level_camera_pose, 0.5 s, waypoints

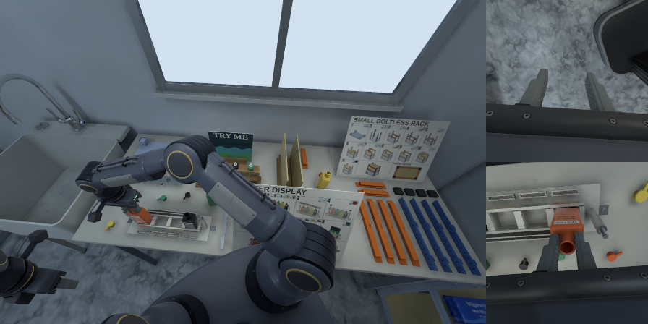R -405 657 287, 0 100 1, -100 0 8, 20. L -500 616 51, 0 100 0, 100 0 -9, 50. Base. Head -25 52. Camera 799, 0 79 61, 100 0 0
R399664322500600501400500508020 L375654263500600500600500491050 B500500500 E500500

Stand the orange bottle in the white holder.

R399667322501600502400500508010 E501500
